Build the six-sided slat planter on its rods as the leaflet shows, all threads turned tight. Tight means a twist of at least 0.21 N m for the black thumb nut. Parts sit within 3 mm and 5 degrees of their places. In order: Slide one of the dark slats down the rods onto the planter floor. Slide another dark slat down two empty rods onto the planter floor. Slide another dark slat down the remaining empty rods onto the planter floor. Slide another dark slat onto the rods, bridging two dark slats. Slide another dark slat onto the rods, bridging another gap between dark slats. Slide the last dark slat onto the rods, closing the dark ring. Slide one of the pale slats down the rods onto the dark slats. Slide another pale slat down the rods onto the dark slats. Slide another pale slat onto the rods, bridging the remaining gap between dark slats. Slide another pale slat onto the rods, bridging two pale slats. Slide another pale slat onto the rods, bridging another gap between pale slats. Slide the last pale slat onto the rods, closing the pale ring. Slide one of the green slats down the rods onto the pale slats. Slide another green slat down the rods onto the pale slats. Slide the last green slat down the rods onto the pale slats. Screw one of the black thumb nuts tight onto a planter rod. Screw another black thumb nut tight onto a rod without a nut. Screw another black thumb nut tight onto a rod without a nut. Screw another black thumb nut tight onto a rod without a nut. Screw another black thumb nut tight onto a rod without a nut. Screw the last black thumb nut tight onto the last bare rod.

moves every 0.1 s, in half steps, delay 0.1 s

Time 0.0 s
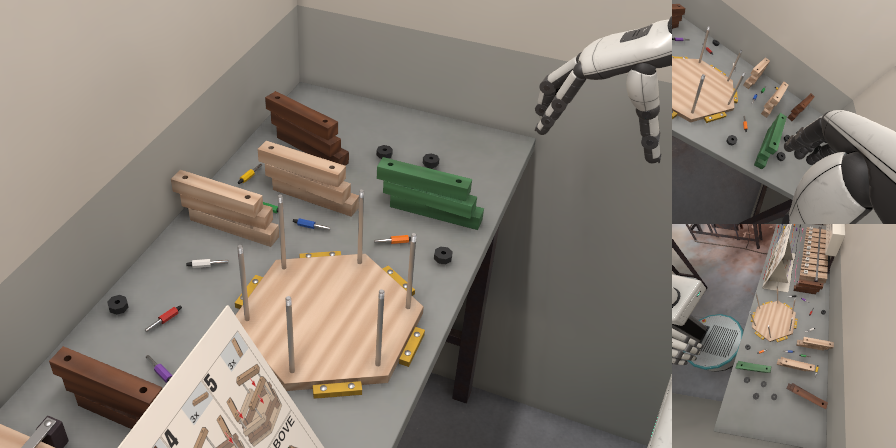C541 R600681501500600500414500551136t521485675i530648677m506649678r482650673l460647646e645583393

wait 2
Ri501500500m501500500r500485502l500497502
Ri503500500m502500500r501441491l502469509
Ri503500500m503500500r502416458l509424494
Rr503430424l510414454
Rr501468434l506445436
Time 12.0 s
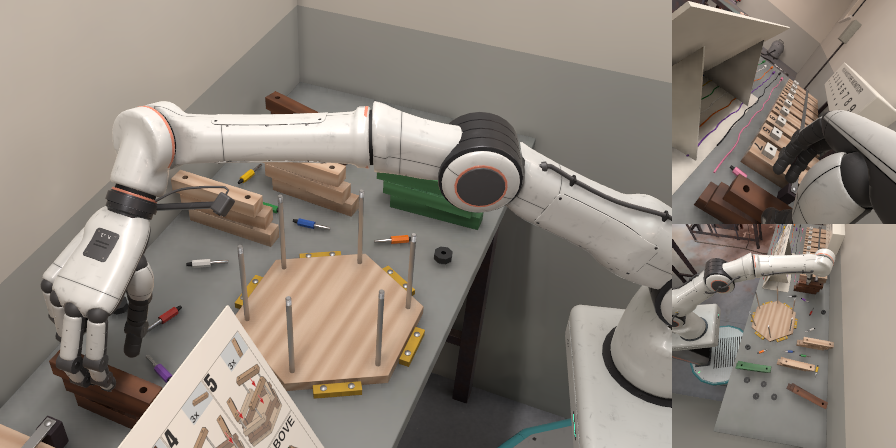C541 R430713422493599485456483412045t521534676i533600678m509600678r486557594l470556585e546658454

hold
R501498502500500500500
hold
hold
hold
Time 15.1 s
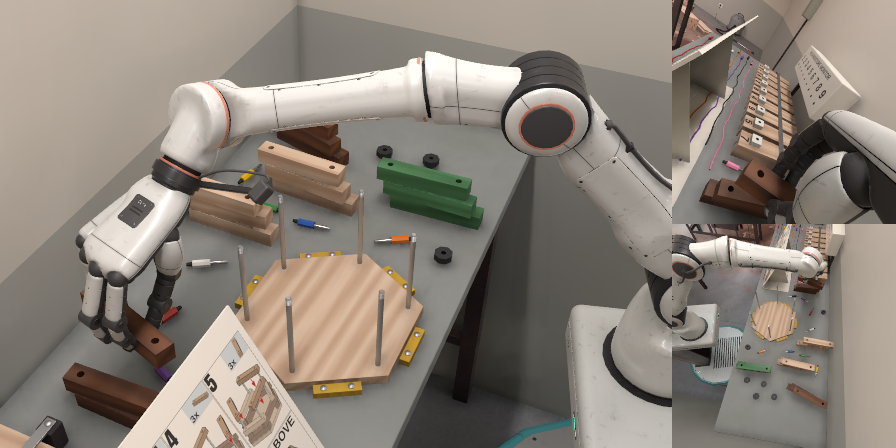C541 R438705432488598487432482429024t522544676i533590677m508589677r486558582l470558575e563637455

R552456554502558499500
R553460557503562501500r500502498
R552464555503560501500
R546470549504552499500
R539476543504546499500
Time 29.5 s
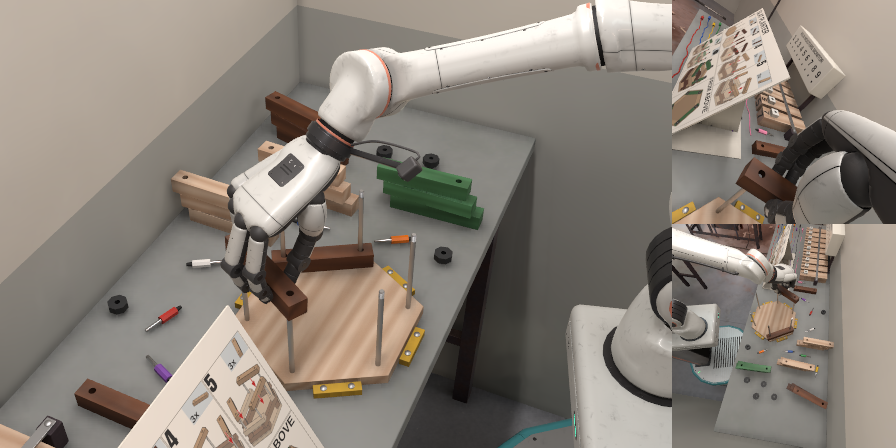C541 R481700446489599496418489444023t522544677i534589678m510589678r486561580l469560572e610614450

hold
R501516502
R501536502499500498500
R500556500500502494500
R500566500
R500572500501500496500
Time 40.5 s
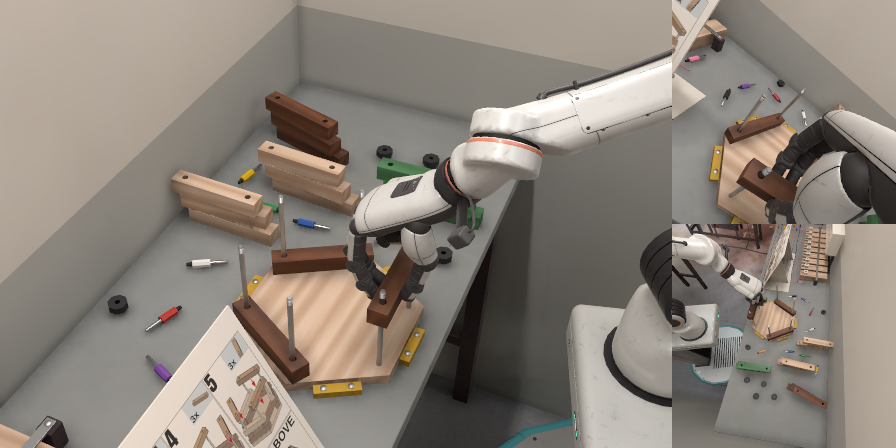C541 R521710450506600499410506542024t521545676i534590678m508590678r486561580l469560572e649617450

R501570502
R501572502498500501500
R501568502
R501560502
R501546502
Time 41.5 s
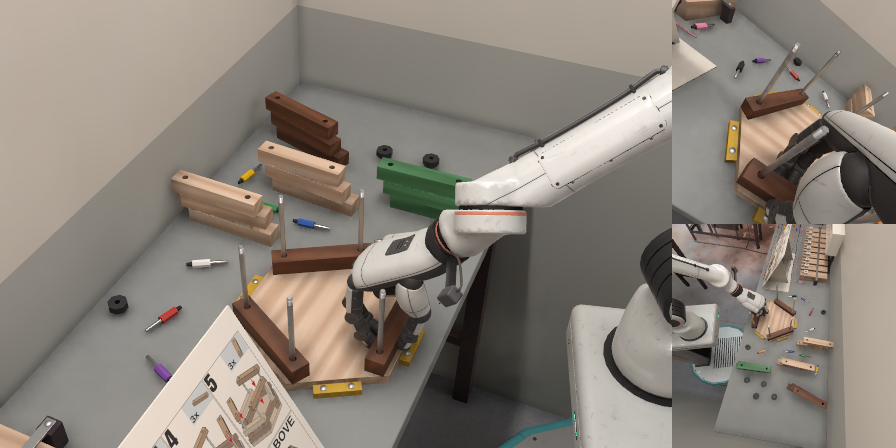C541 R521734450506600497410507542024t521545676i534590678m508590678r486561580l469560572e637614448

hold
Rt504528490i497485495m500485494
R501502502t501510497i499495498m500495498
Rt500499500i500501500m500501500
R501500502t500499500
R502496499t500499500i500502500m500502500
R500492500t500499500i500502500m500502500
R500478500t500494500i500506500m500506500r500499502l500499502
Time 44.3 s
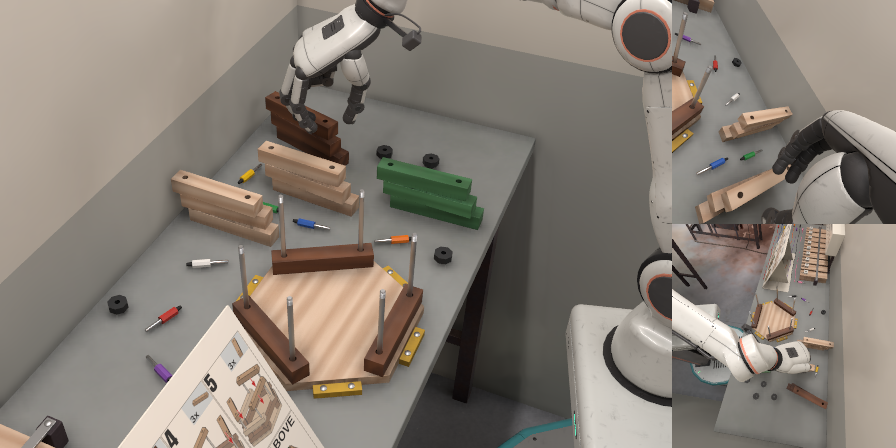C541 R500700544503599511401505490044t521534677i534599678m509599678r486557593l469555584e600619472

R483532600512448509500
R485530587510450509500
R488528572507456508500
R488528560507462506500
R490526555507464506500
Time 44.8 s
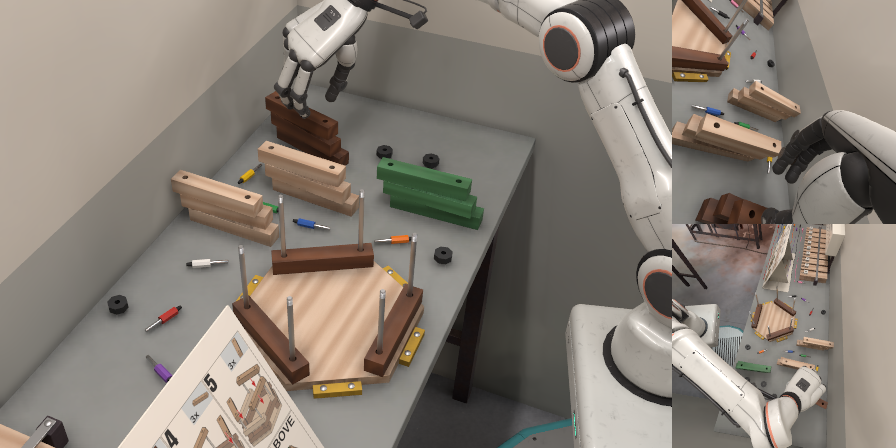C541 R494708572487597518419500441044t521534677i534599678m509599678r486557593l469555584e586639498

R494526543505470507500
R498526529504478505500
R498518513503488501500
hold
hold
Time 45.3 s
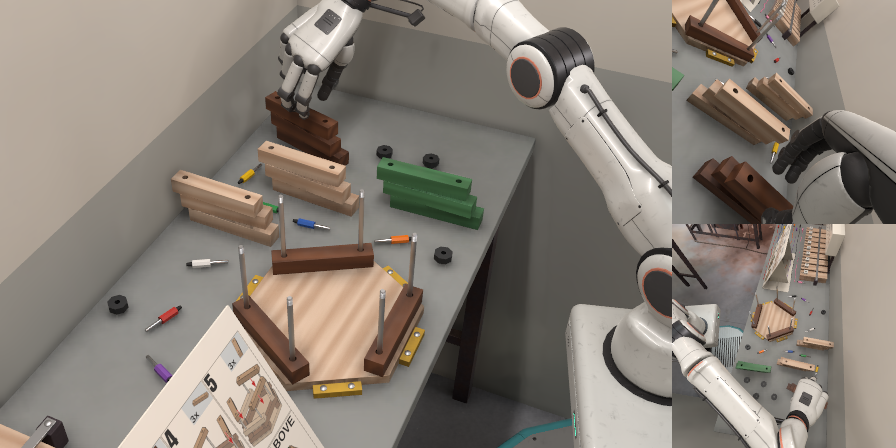C541 R492715581479596518433499426044t521534677i534599678m509599678r486557593l469555584e580659512

hold
hold
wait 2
R501496496
hold
hold
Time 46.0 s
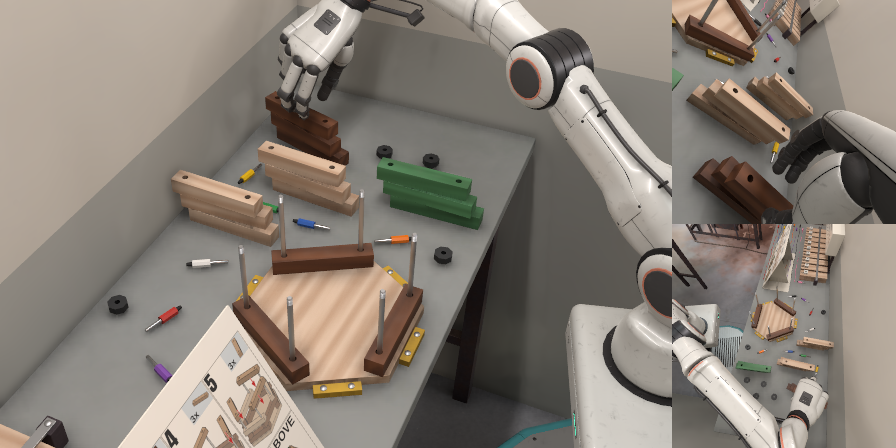C541 R492714581480596518433500426044t521534677i534599678m509599678r486557593l469555584e580659512

hold
R501516497t500504500i500497500m500496500
R502536499t500505500i500495500m500495500
R502540499m500495500
R501528497501500502500t500504500i500495500m500495500
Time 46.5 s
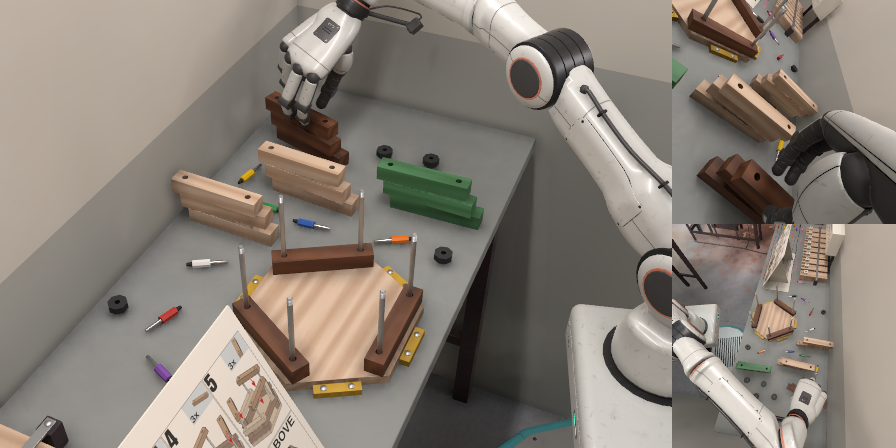C541 R492718581480596518433500426039t521537677i534597678m509596678r486557593l469555584e580659512

R503516497t500504500i500495500m500495500
R503508497t500504500i500495500m500495500
Rt500504500i500495500m500495500
Rt500499500i500495500m501500500
Rt501508498i499497499m500497498
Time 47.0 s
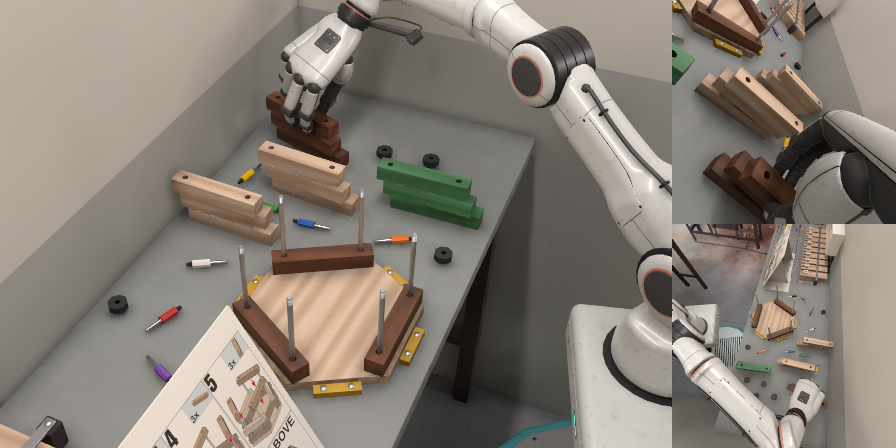C541 R492723581479596518433499426027t521541677i534589678m509589678r486557593l469555584e580658512

Rt502523493i498491497m500491496r500501497l501501497
Rt504537487i497485494m499484493r500500496l501501496
Rt504538485i497482493m499482492r500500496
R501494497t504538486i497481493m499481492r500500496l501501496
R501476497t504537486r500500496
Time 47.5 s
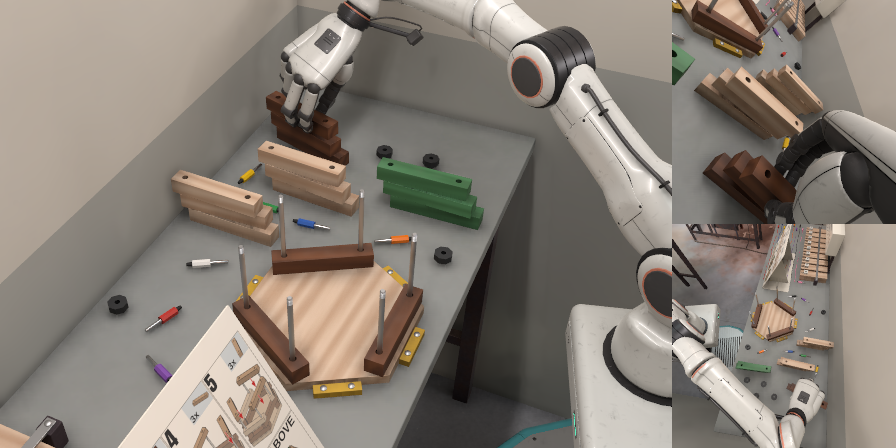C541 R492724581479596518433499426024t522544676i533589678m509589677r486557589l470556581e580658512

R500458494500502500500r500501496l501501497
R496448478500516500500r500501496l500501497
R494450460500530500500
R493452451501534502500r499501496l500501497
R493454447501538502500
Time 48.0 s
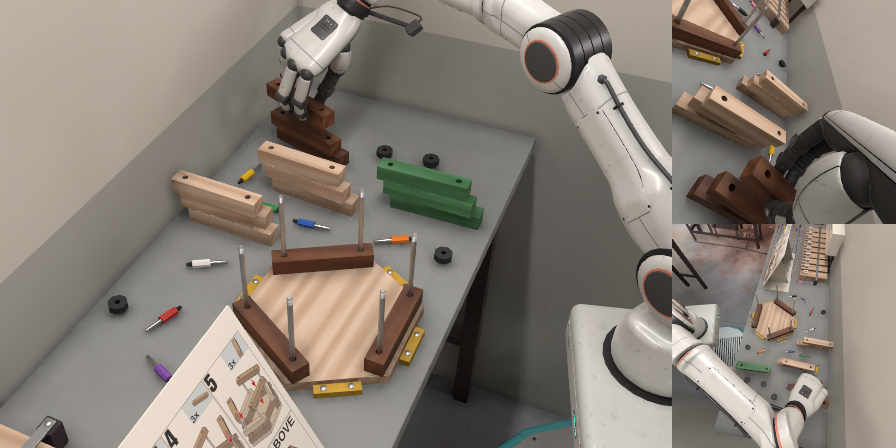C541 R490713576482596520423499436024t522544676i533589678m510589677r486558584l470558576e583648505

R491458435501544502500r499501497l500501497
R489460423501550504500
R487462418501550504500r500502498
R487468418503546503500
R486472420503544501500
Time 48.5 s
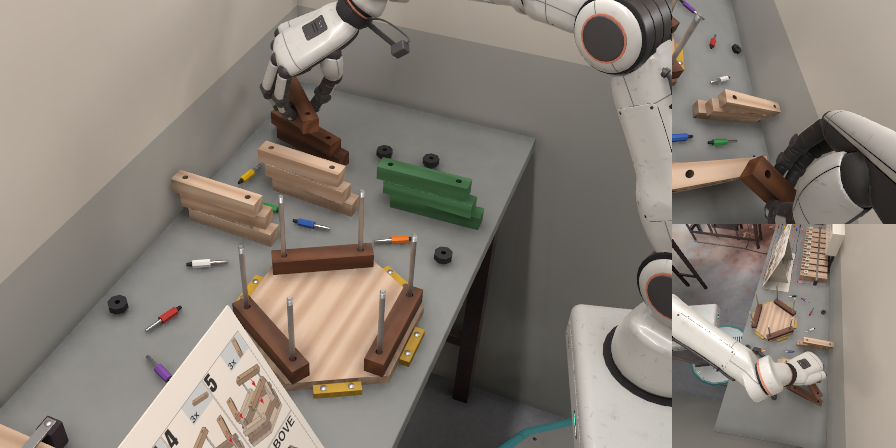C541 R488703558491596526403498475023t522544676i533589678m510589677r486560580l469559572e592626482

R486474422501542502500
R486476426501536504500
R487480430503532501500
R486480428503532501500
R486480428501530502500
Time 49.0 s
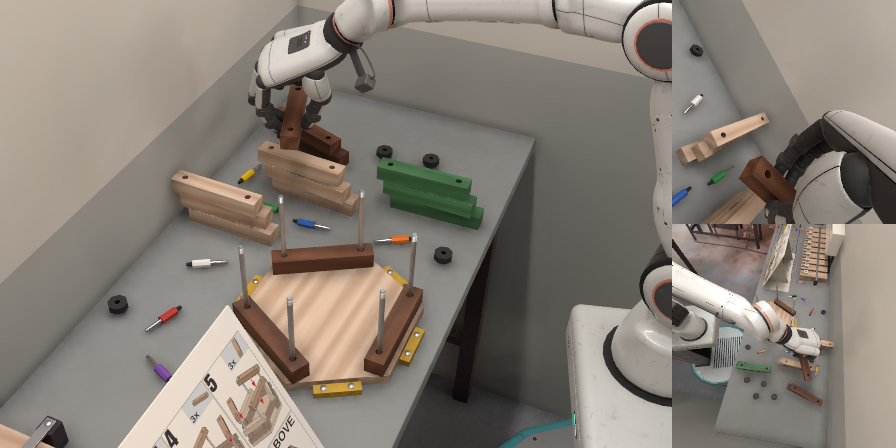C541 R484698538500596529401496511023t522544676i533589678m510589677r486560579l469559572e600618464

R487482424501530502500
R487482418500530500500
R484482410500528500500
R480482394502522499500
R477482380502516499500
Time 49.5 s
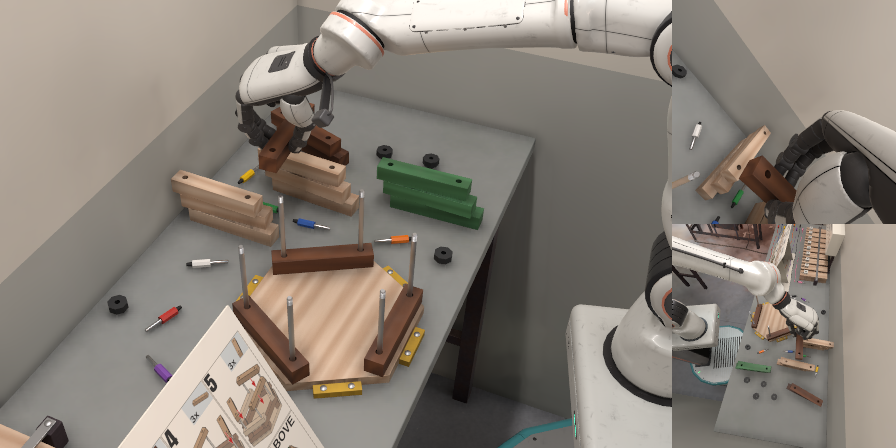C541 R480694516506595529407495537023t522544676i533589678m510589677r486560579l469559572e604615455

R477482368
R479488367499504498500
R479496373
R481502385497500499500
R487510411
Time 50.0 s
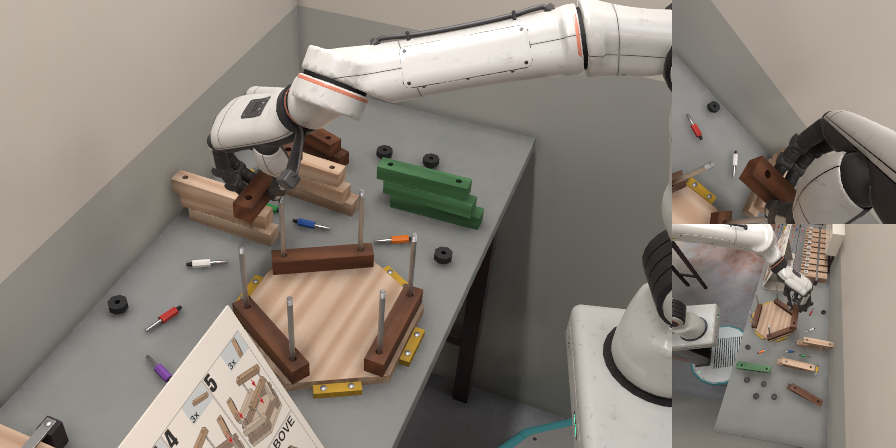C541 R474691482508595530410494542023t522544676i533589678m510589677r486560579l469559572e603615449

R493516445
R497514475
hold
hold
R503498503
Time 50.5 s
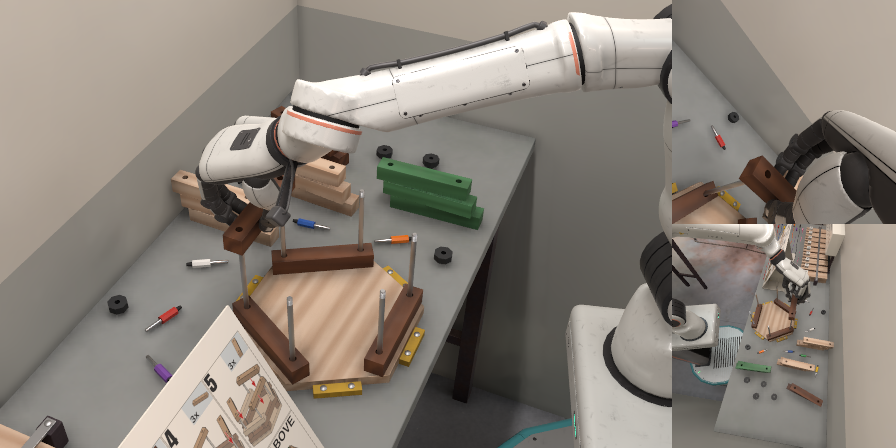C541 R472694472508595530410495542023t522544676i533589678m510589677r486560579l469559572e600616447

Rt503537486r499501500
hold
R503498503
hold
R503498503
hold
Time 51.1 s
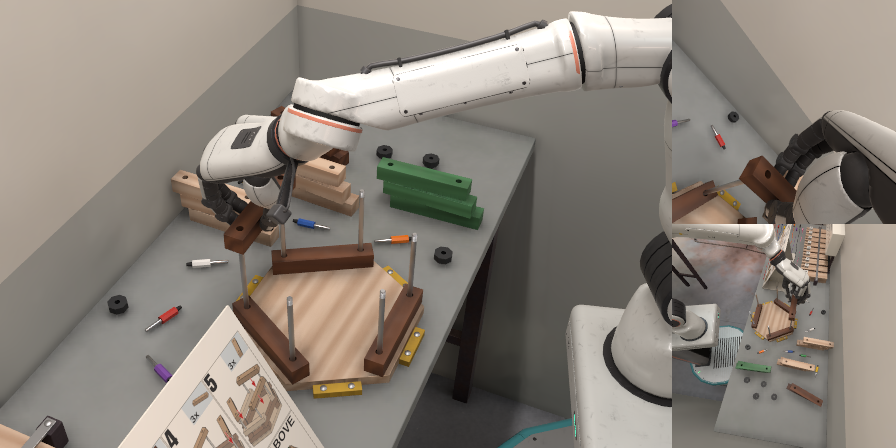C541 R472694472508595529409495542023t521544676i533589678m510589677r485561580l469559572e600616447

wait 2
R502500499
R502504499502500499500
R501508502
R501510502
R503508501
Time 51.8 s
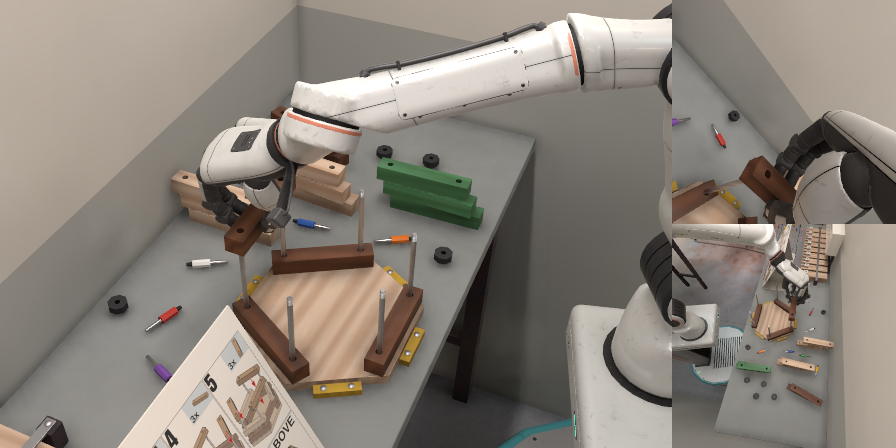C541 R472695472509595530409495542023t521544676i533589678m510589677r485561580l469559572e600616447

R502508499
R502508499
R503510501
R504510501
R504510501
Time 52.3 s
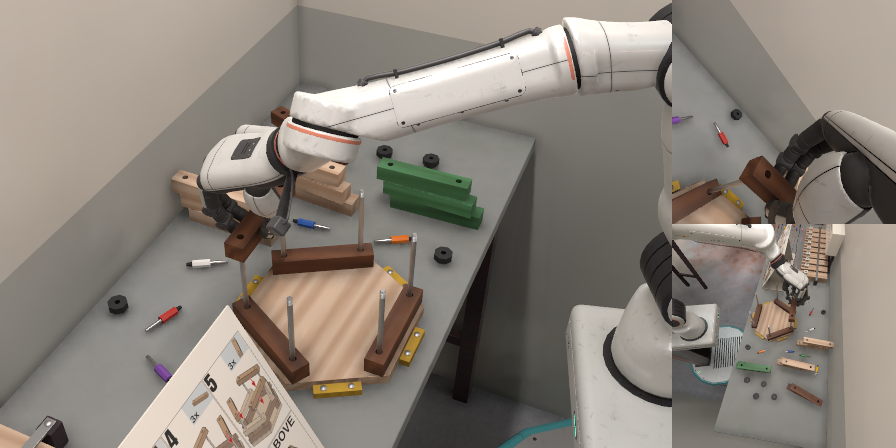C541 R472698472509595530409495542023t521544676i533589678m510589677r485561580l469559572e599616447

R502510499
R502508499
hold
hold
R503518501499500498500
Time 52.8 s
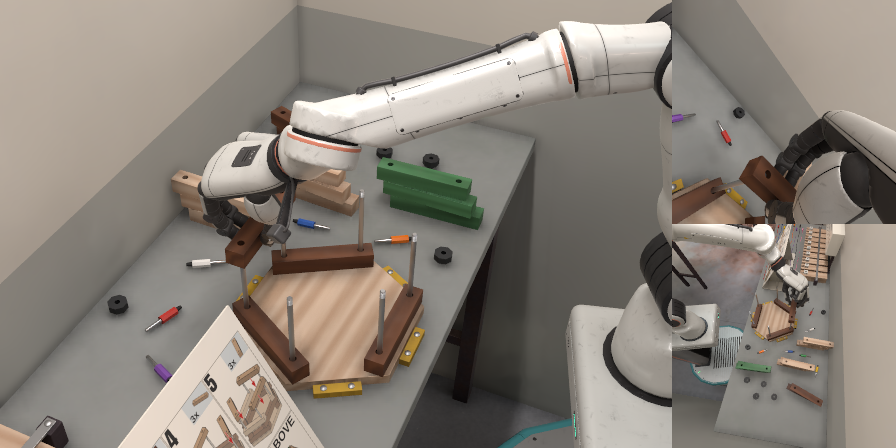C541 R472700472509595530409495542023t521544676i533589678m510589677r485561580l469559572e599616447

R503538503497500497500
R501558504494500496500
R501568504494500496500
R501574504
R503572501498500501500
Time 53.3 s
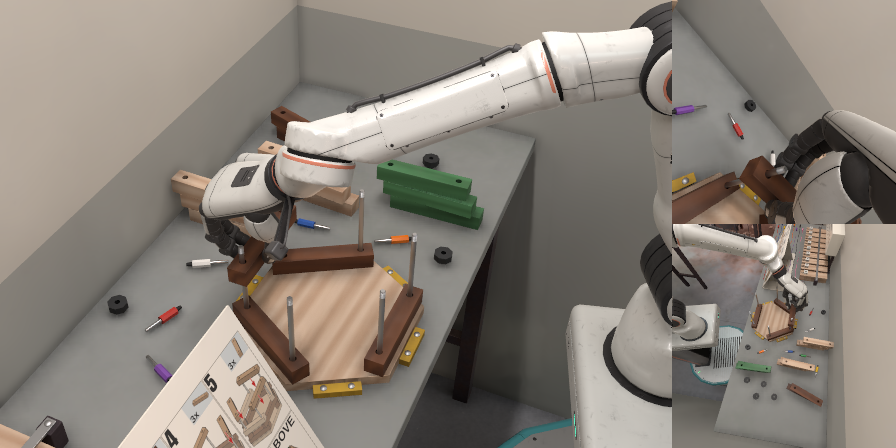C541 R472712472512596527409499542023t521544676i533589678m510589677r485561580l469559572e594618447

R503560501
R503544501
R503524501
hold
hold
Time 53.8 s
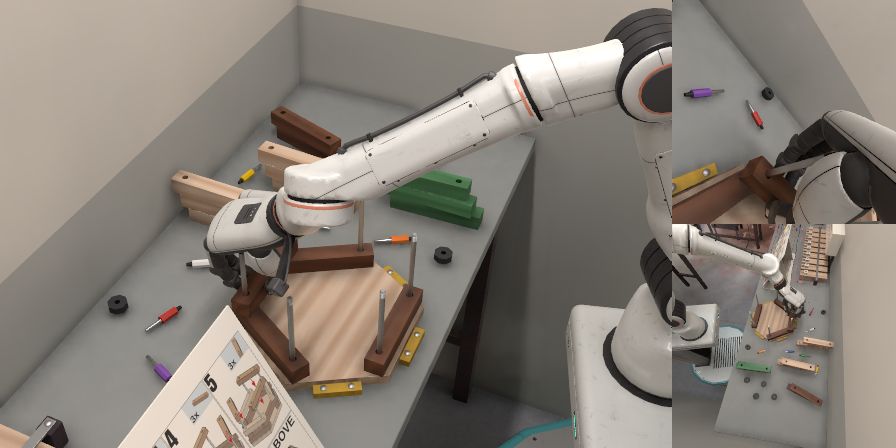C541 R472727472512596526409500542023t521544676i533588678m510589677r485561580l469559572e590620447

hold
R503500501t501519494i499491497m499491496
Rt500501500i500499500m500499500
Rt500499500i500501500m500501500
R503498501t500499500i500502500m500502500
R503496501t500499500i500502500m500502500
R501490502t500498500i500503500m500502500
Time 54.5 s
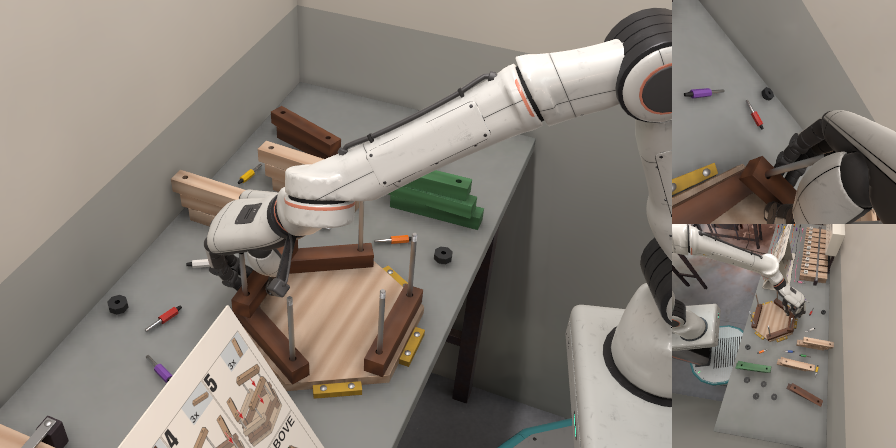C541 R472727473512596526409500542029t521541676i534591678m510591678r485561580l469559572e590620447

R501478502t500492500i500508500m500508500r500499502l501498504
R503460501r500497509l500498505
R503428503r500499507l501498508
R504400511500498500500r500499504l501499506
R508386533498492501500r500500503l500500504
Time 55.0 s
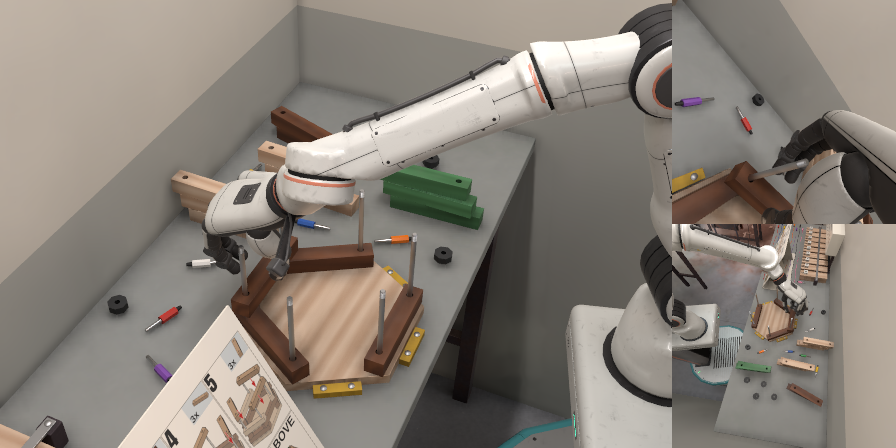C541 R472715473511596526409499542044t521533676i534599678m510599678r485559587l469557579e593618447

R514394557497484499500r500500503l500500502
R520416582496476499500r500500503l501500502
R524446595496470501500r500500503l501500502
R525468602496468501500r500500503
R524484595496470501500r500499502l501499502
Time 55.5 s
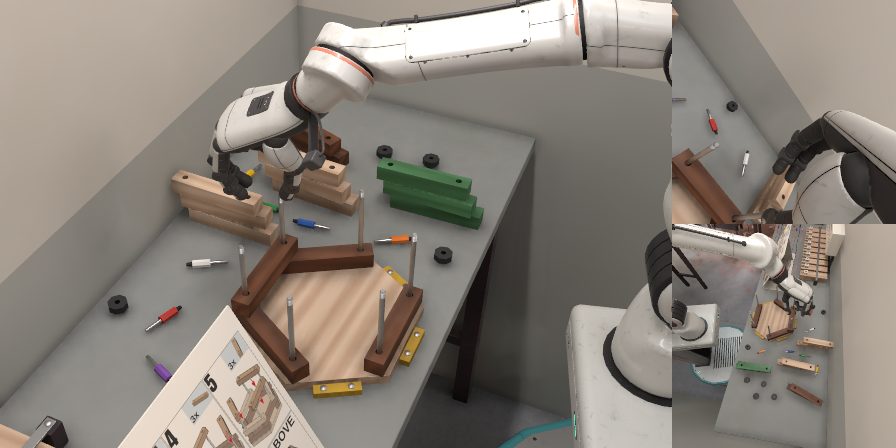C541 R476693492506597525403500523045t521533676i534599678m510599678r486558591l469556583e604615451

R522496596496470501500r500499502
R521502592496472501500
R521508592498472501500
R521516592498470501500
R522522596496468499500
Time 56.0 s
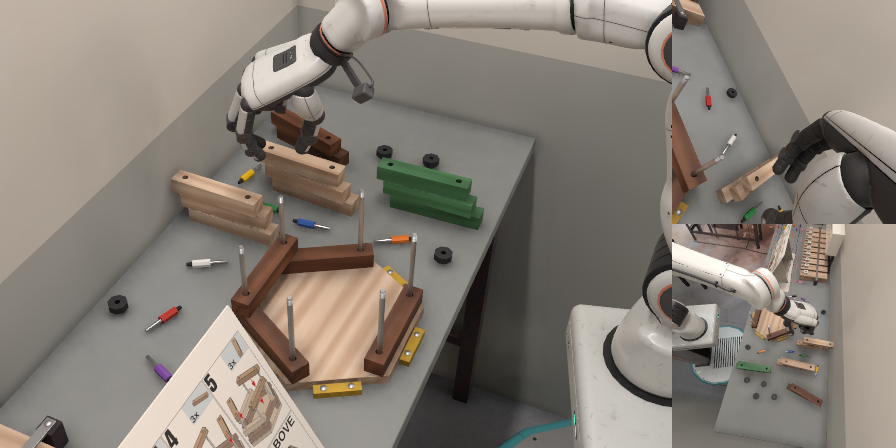C541 R481694516499597523400500495045t521533676i534599678m510599678r486557594l470555585e604616458

R523528604496466499500
R526534616496462499500
R527540620495460498500
R526544618495462498500
R525548610497464497500
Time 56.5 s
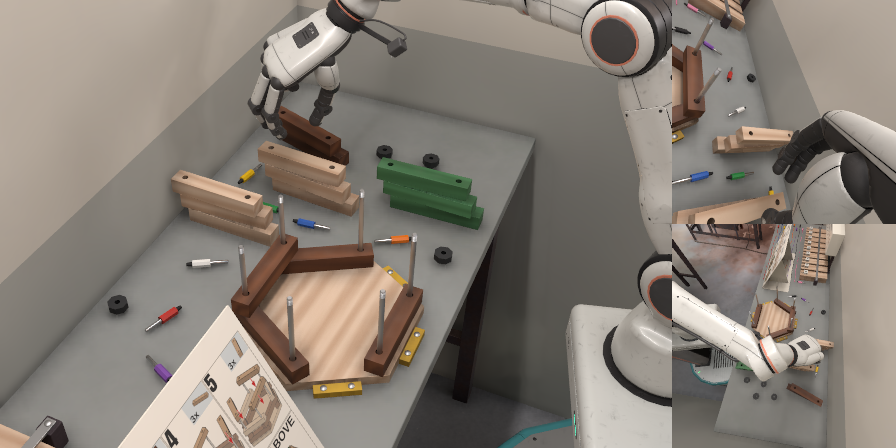C541 R487702546492598516408499461045t521533676i534599678m510599678r486557594l470555585e593624477

R523548598497466499500
R520546589499470498500
R517542577499474496500
R512536557499478496500
R512534551499480496500
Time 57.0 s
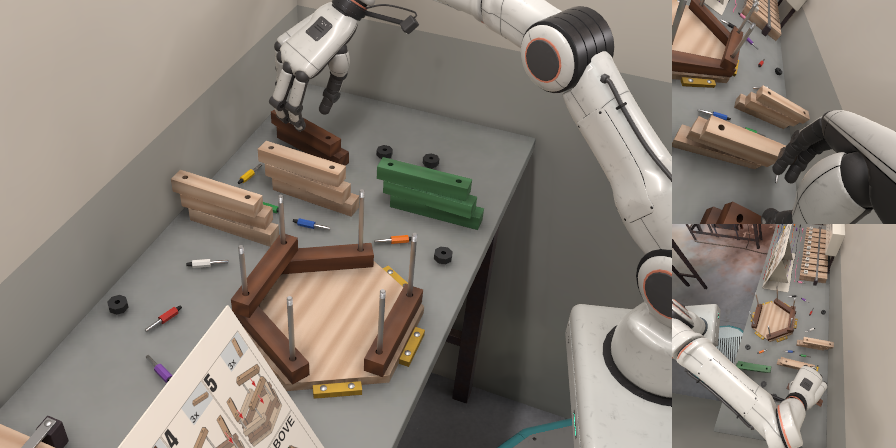C541 R492714570490599511423499437045t521533676i534599678m510599678r486557594l470555585e582646503

R510532539501486497500
R507532525501492497500
R504520511501496497500
hold
R501498497500500500500
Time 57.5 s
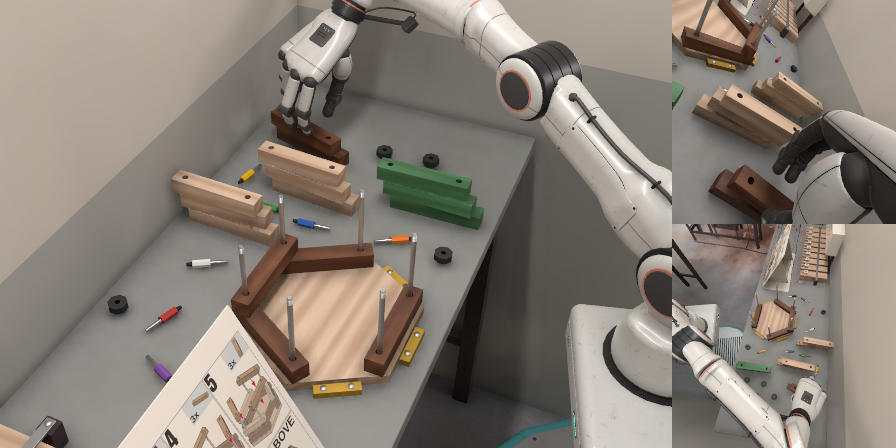C541 R494722578490599509429500429045t521533676i534599678m510599678r486557594l470555585e578665514

hold
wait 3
R499496496
hold
hold
hold
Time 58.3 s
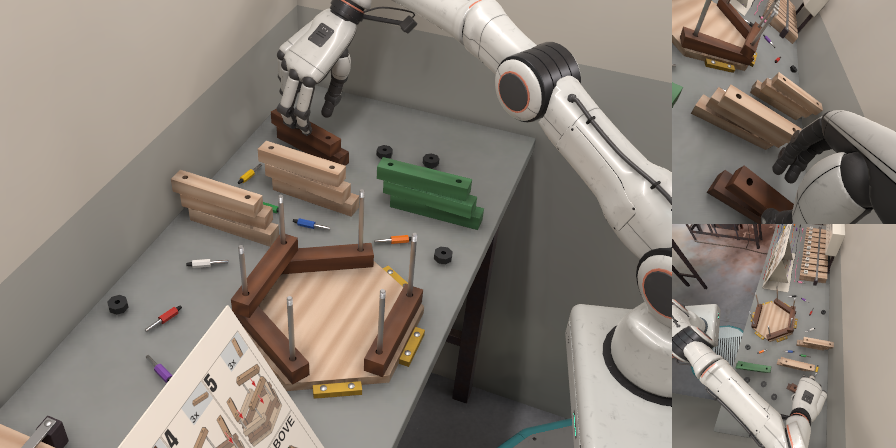C541 R493721578490599509429500429045t521533676i534599678m510599678r486557594l470555585e577666514

R502518499t500503500i500497500m499497500
R502536499t500505500i500496500m499495500
R502540499i500496500
R501530497t500504500i500496500m500495500
R501518497t500504500i500496500m500495500
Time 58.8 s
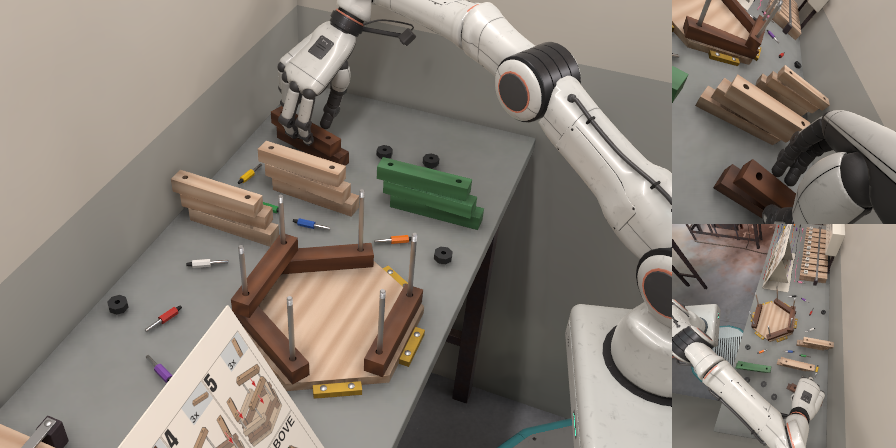C541 R493728578490599509429500429036t521537676i534595678m509594678r486557594l470555585e577666514

R501506497i500496500m500495500
Rt500504500i500496500m500495500
Rt500504500i500496500m501500500
R502498499t500499500i500495500m500501500
Rt500506498i499498499m500496498l500500499
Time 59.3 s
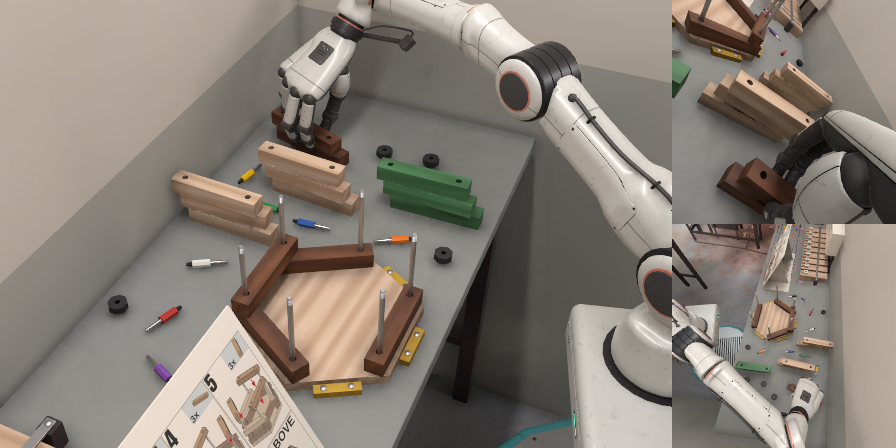C541 R493730578490599509429500429028t522541677i534590678m509590678r486557594l470555585e577665514

Rt502521494i498491497m499489496r500500497l500501497
Rt504535488i497485495m499483493r500500496l501500496
R501496497t504539486i498482494m499482493r500500496l501501496
R502482495m499482492r500500496l501501496
R502464489m499481492r500500496l501501496
